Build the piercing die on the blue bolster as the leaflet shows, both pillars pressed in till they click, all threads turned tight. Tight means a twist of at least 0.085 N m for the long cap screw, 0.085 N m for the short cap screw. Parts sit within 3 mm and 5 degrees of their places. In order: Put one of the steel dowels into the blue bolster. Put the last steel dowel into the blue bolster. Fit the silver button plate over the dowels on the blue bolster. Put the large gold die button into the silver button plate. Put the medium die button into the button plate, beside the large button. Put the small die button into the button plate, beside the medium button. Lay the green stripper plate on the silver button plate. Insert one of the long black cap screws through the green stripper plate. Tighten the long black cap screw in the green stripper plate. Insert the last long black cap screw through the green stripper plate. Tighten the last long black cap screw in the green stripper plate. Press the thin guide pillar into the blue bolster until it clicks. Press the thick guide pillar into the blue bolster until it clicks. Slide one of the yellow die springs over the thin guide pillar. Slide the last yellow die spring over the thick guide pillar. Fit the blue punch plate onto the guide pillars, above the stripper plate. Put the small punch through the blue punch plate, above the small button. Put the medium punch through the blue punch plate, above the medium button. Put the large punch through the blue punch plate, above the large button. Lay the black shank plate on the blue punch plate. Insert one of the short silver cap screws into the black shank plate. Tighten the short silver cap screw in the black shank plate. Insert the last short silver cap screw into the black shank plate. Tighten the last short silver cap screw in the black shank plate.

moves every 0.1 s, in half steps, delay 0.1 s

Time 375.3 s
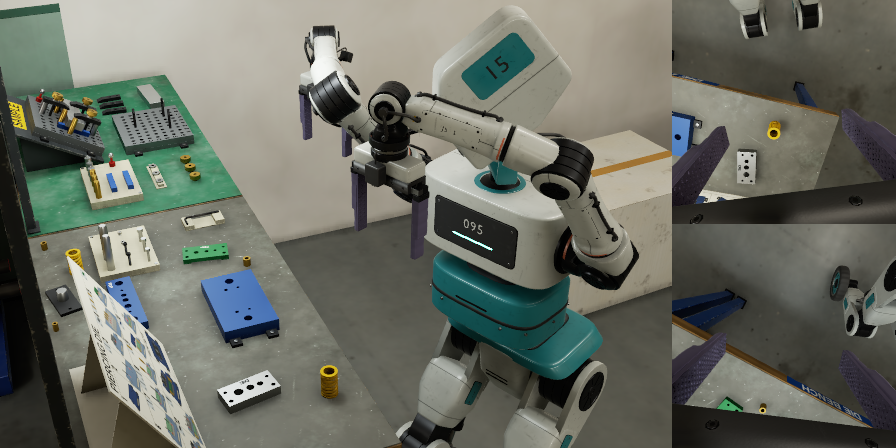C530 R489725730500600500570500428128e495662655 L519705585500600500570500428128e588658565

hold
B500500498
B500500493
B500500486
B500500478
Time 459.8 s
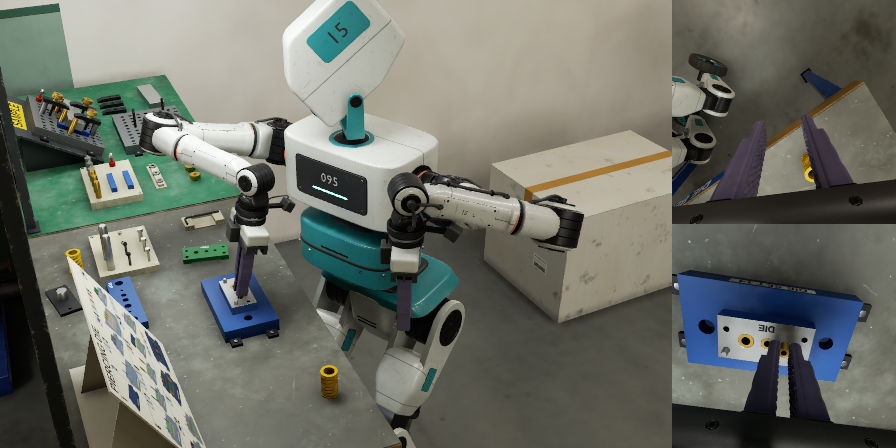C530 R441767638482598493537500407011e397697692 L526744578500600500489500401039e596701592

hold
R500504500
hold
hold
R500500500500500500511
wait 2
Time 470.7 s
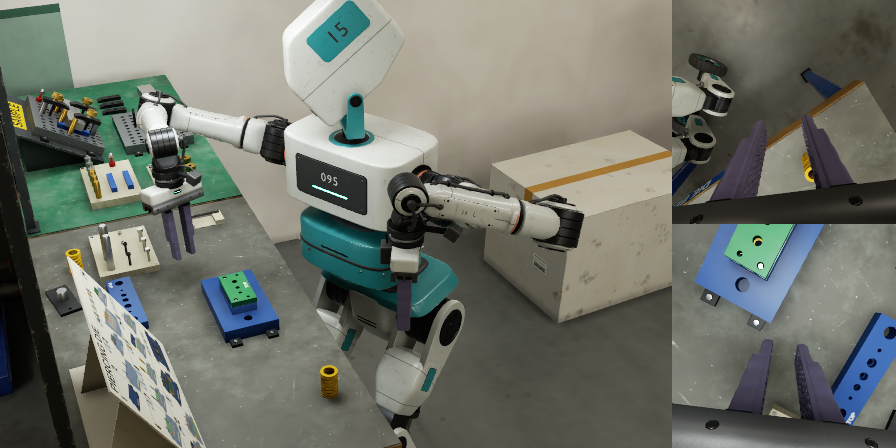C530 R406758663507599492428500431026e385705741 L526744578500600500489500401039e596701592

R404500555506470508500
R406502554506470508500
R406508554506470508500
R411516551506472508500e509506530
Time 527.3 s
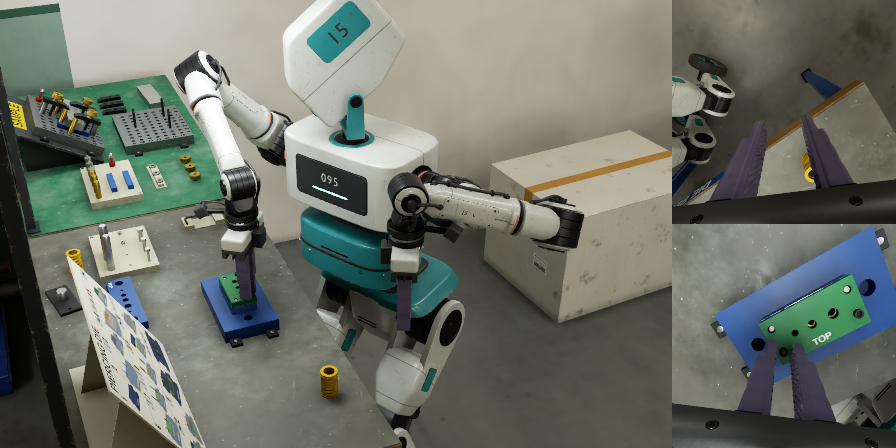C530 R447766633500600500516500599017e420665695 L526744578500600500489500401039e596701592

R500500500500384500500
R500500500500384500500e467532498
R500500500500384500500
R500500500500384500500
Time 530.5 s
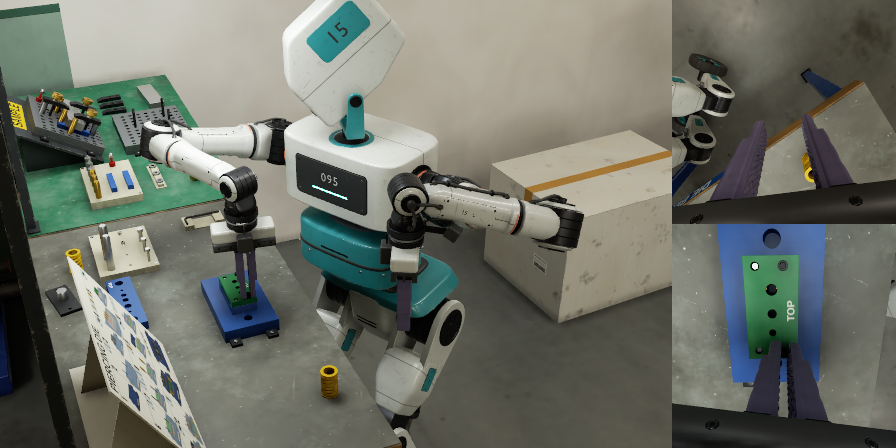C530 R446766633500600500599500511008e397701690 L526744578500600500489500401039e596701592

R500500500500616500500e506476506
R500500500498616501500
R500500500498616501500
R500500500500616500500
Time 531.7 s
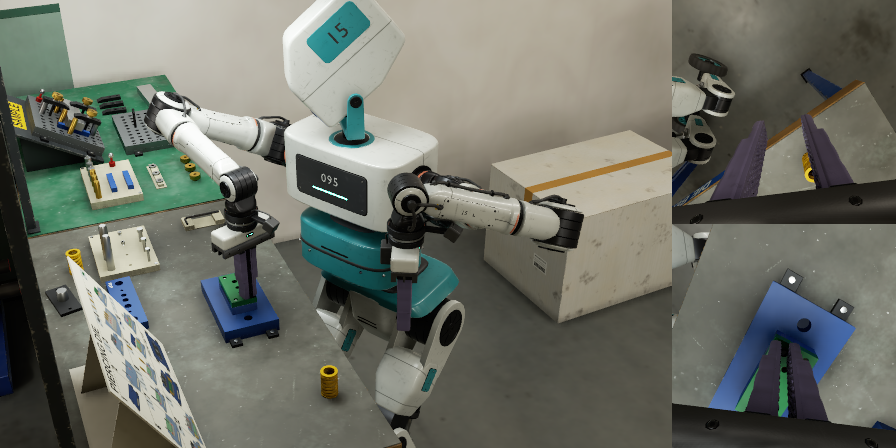C530 R446766633500600500419500442008e402686693 L526744578500600500489500401039e596701592

R500500500500616500500
R500500500501616502500
R500500500501616502500e527464504
R500500500499616503500
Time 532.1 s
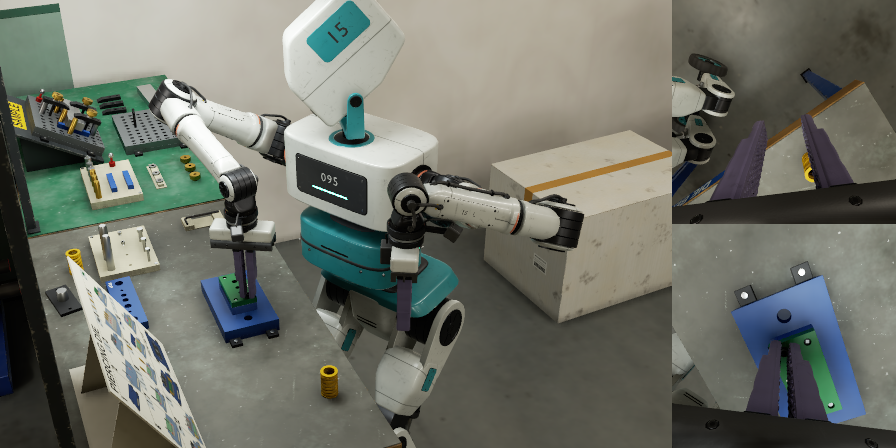C530 R446766633500600500403500525008e406679694 L526744578500600500489500401039e596701592

R500500500499616503500
R500500500500616500500
R500500500500616500500e537464504
R500500500500616500500
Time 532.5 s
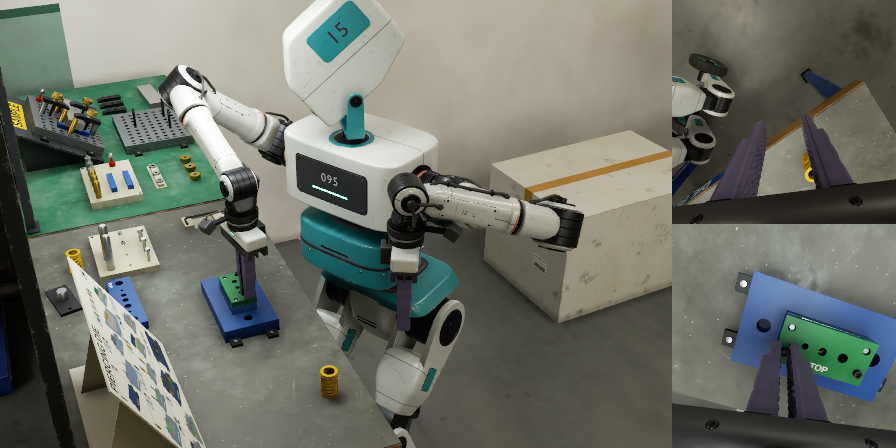C530 R447766633500600500457500590008e413671695 L526744578500600500489500401039e596701592

R498500501501616502500
R498500501501608502500
R498500501501566502500
R498500501501522502500
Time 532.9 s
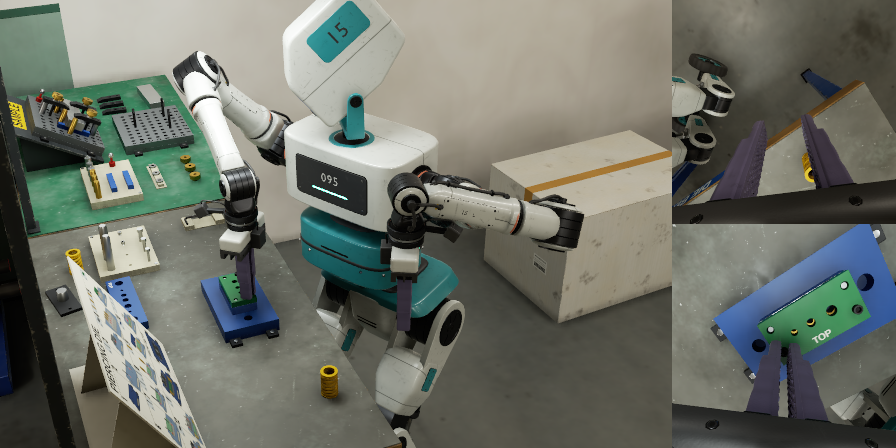C530 R447767633501600500540500591008e421664695 L526744578500600500489500401039e596701592

hold
hold
R498500501500500500510
R498500501500500500509
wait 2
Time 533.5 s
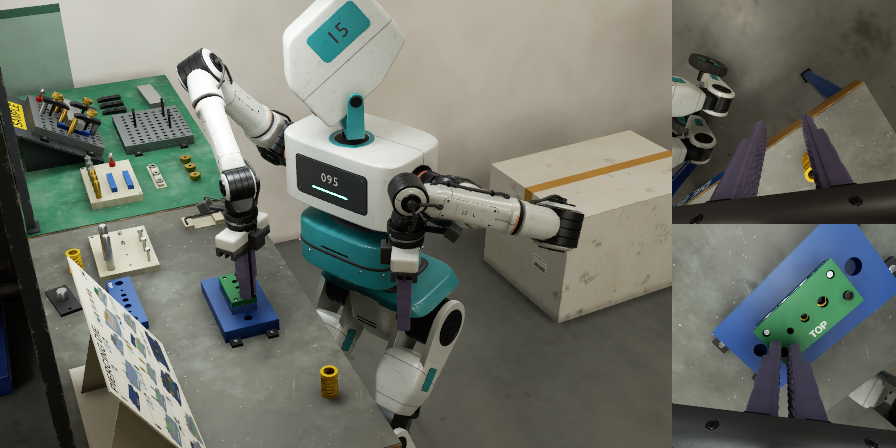C530 R447767633500600500550500587008e423663695 L526744578500600500489500401039e596701592

hold
hold
R502500499500474500500
R502500499500426500500
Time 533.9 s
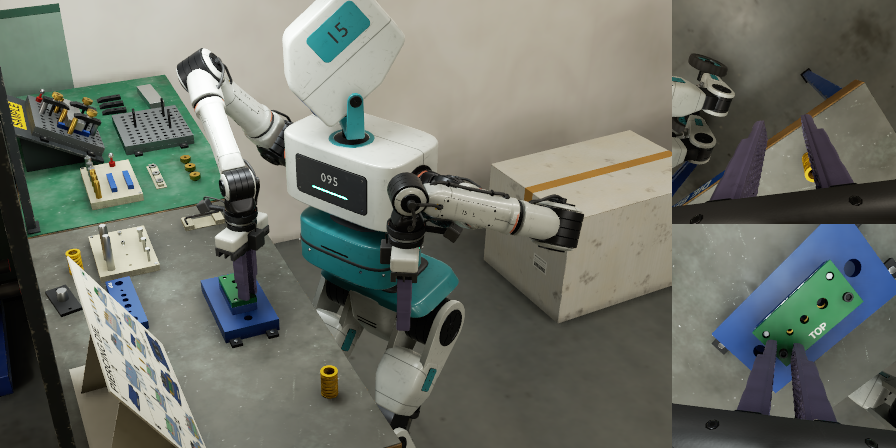C530 R446767634500600500550500587017e423663695 L526744578500600500489500401039e596701592

R500500500500394500500
R500500500500386500500
R500500500500384500500
R500500500500384500500e469532497
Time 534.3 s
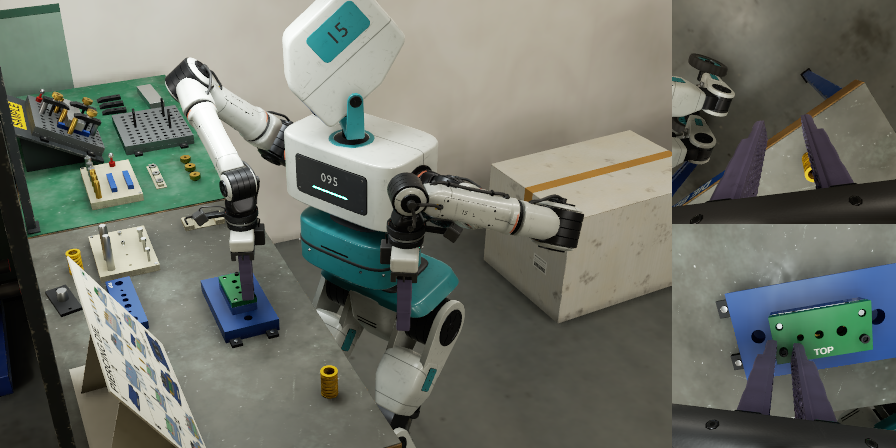C530 R447766634500600500483500599017e415669695 L526744578500600500489500401039e596701592

R500500500500384500500
R500500500500384500500
R500502500500384500500
R500502500500384500500e478530496
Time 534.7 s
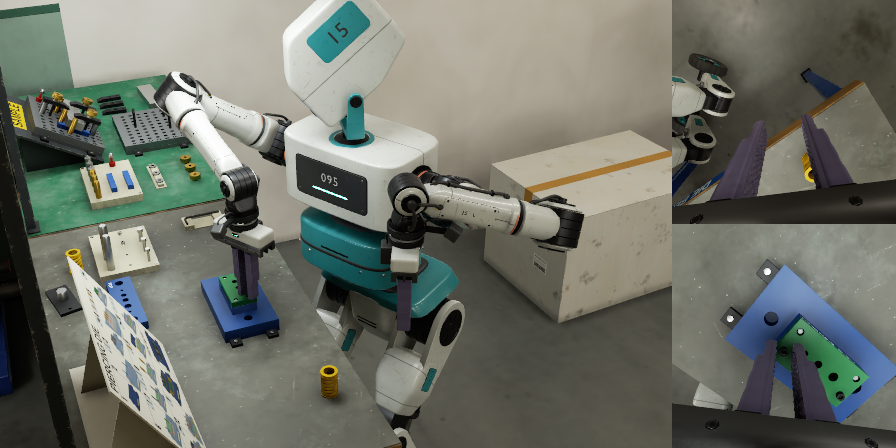C530 R446766634500600500413500550017e408677694 L526744578500600500489500401039e596701592

R500500500502384499500
R500500500502384499500
R500500500500386500500e483528497
R500500500500384500500
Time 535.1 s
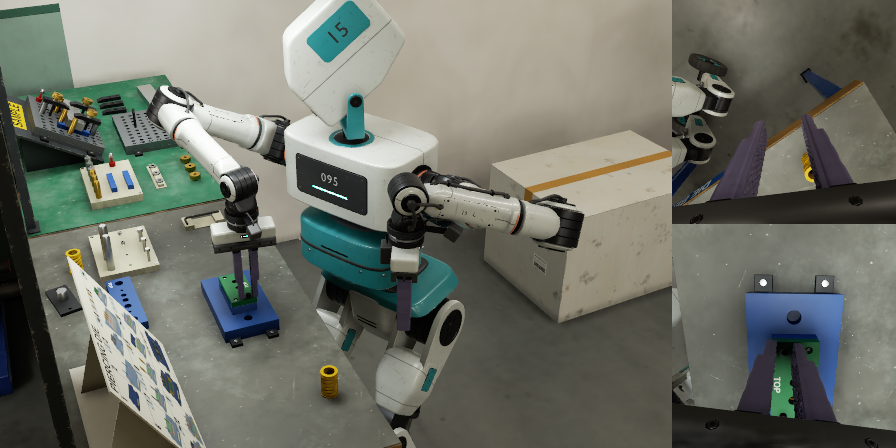C530 R446767634500600500406500465017e403684693 L526744578500600500489500401039e596701592

R502500499500384500500
R500502500502384499500e489526495
R500500500502384499500
R500498500500384500500
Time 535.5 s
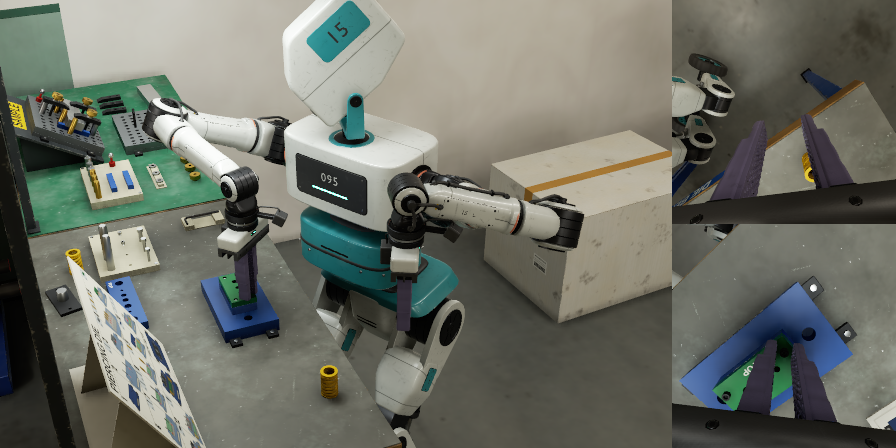C530 R446767634500600500466500406017e400690692 L526744578500600500489500401039e596701592

R500500500500384500500e492522496
R500502500500384500500
R500500500500384500500
R500500500502384499500
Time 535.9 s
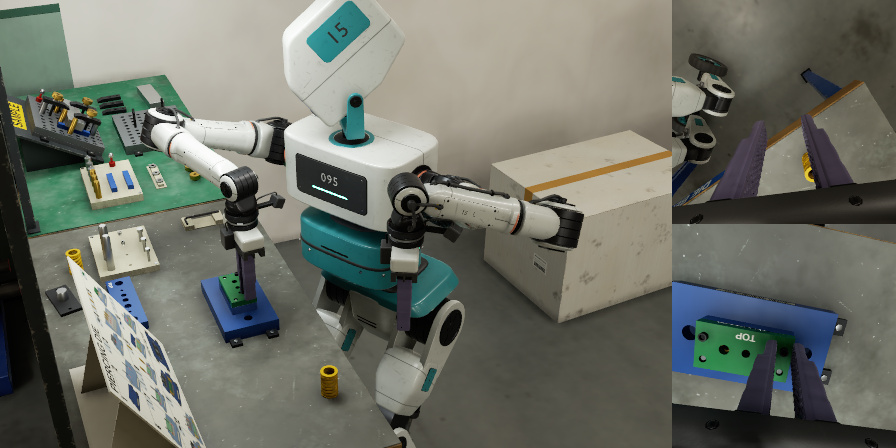C530 R446766633500600500551500414017e398695691 L526744578500600500489500401039e596701592

R500500500502384499500e497518495
R500502500500384500500
R500500500498384501500
R500500500500384500500
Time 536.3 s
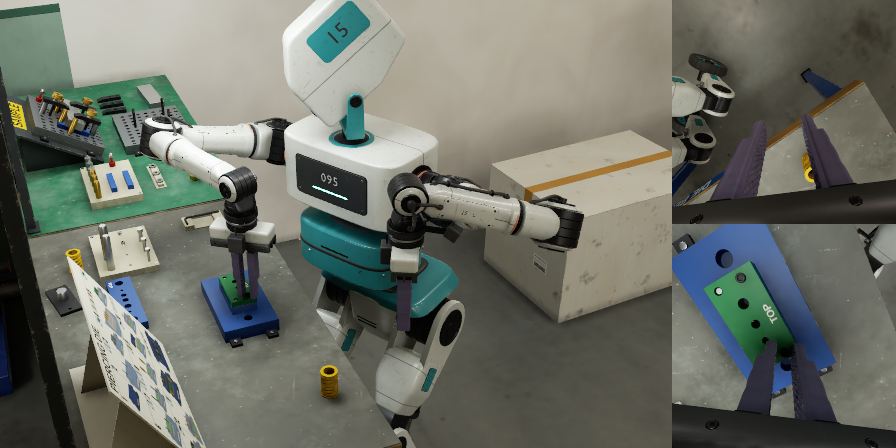C530 R446767633500600500599500484017e397700690 L526744578500600500489500401039e596701592

R500500500500410500483e501510494
R500500500501456502500
hold
hold
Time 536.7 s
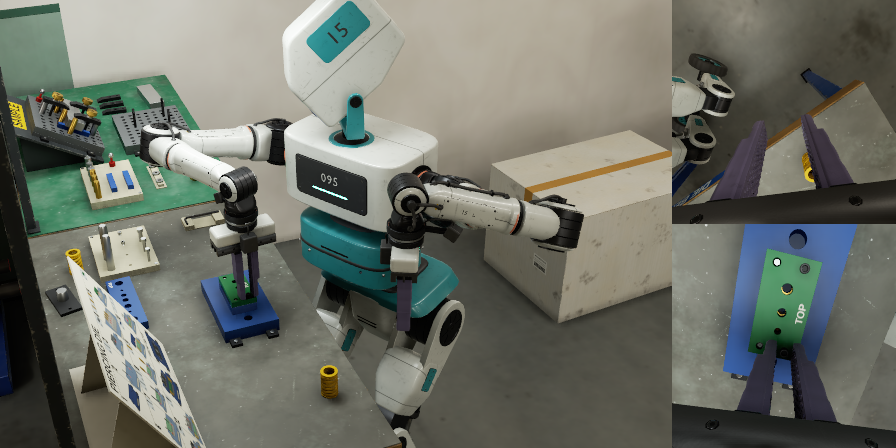C530 R446766634500600500589500545017e397703689 L526744578500600500489500401039e596701592

hold
hold
R500502500499526498500
R500502500499574498500
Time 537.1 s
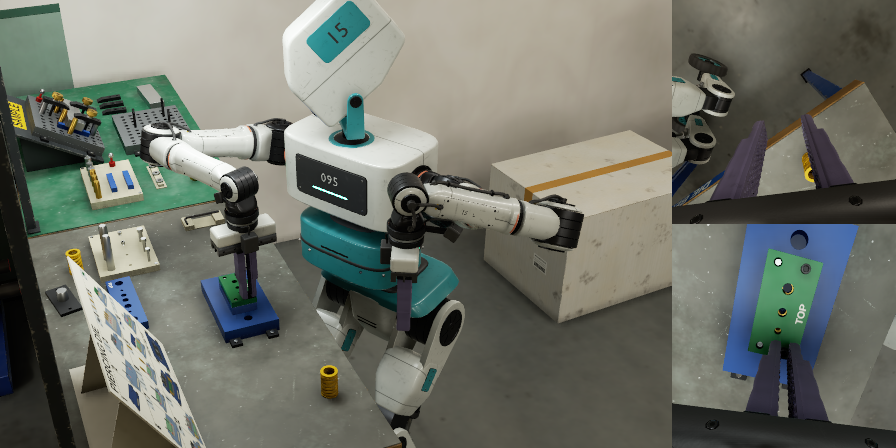C530 R446766634499600500589500545009e397703689 L526744578500600500489500401039e596701592

R500502500500606500500
R500502500501614502500e507476503
R500502500500616500500
R500502500500616500500
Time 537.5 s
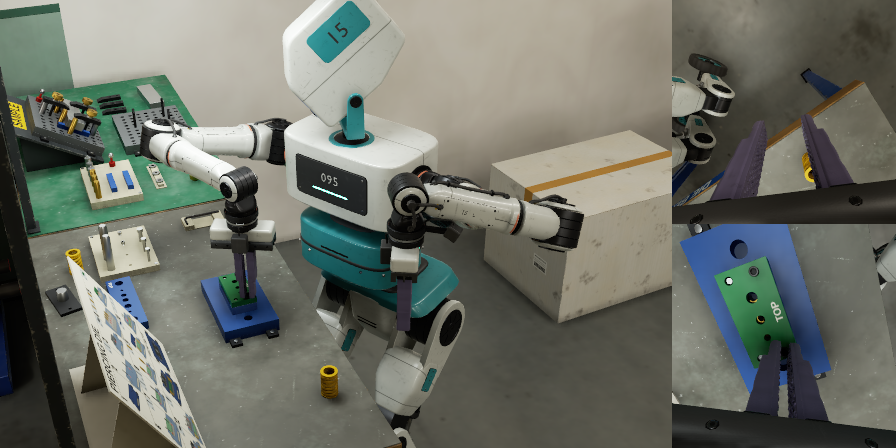C530 R446766634500600500598500479009e397700690 L526744578500600500489500401039e596701592

R500502500500616500500
R500502500500616500500e508474504
R500502500500616500500
R500502500500616500500
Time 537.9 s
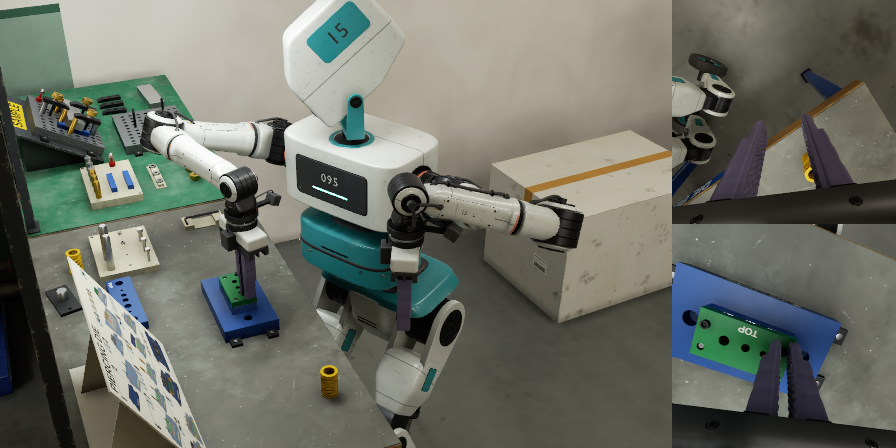C530 R446766633500600500546500411009e399695691 L526744578500600500489500401039e596701592

R500502500500616500500e509474503
R500502500500616500500
R500502500501616502500
R500502500501616502500e515472504
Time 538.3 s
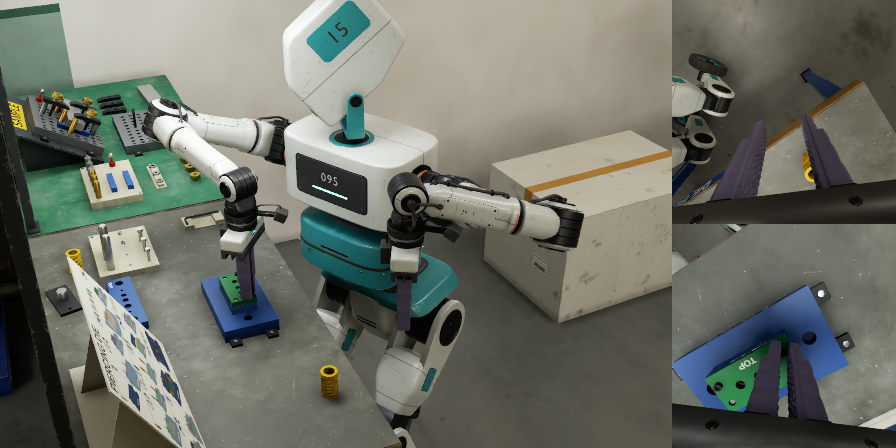C530 R446766633500600500461500408009e400690692 L526744578500600500489500401039e596701592

R500502500500616500500
R500500500498616501500
R500500500498616501500e518466505
R500500500500616500500
